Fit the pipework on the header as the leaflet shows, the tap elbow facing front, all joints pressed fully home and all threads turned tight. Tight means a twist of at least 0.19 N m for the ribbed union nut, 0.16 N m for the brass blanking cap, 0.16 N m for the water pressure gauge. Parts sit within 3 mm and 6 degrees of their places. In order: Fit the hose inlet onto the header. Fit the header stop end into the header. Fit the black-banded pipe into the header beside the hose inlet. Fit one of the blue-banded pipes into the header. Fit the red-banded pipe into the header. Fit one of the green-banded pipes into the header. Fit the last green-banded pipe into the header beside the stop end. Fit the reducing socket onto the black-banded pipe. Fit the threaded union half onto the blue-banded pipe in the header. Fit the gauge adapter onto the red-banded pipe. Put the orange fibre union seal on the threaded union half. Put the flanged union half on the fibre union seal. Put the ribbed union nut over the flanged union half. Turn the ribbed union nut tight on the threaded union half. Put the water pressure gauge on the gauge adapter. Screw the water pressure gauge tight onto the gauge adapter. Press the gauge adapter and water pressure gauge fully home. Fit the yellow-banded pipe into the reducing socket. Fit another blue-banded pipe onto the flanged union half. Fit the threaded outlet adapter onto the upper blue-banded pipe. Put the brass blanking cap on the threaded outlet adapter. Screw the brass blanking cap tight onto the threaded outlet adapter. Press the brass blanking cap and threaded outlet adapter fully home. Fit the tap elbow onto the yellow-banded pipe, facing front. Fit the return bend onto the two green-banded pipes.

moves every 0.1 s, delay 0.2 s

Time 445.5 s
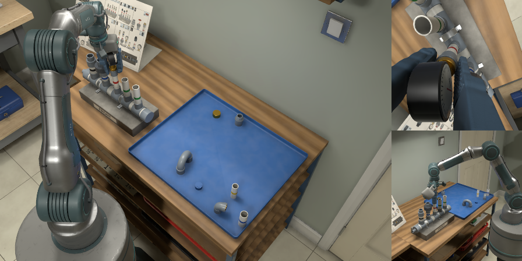C551 R423751522508600499400508501031e414653433

R501502498
R501502498500500501500
R500503498500500503500
R500503498500500505500
R500503498500500506500
R499503498500500508500
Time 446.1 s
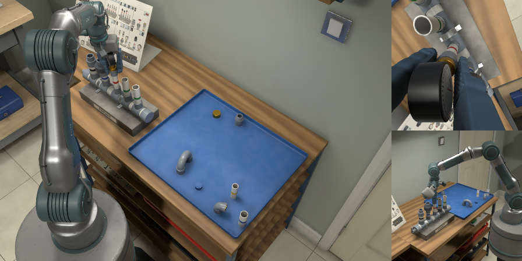C551 R423751522507600500400507501031e415653433

R499503498500500510500
R499503498500501510500
R498503498500501509500
R498503498500501509500
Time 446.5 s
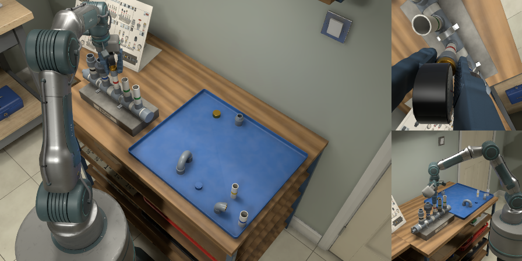C551 R422751522501600500400501500031e416653433

R498503498500501510500
R498503498500501510500
hold
R498503498500502510500
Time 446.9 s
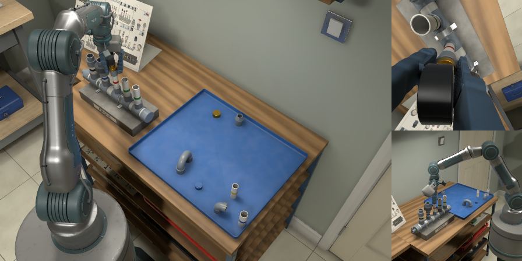C551 R422751522499600499400499500031e416653433

hold
hold
R499503498501502507500
R500503498501501504500
R500502498500501501500
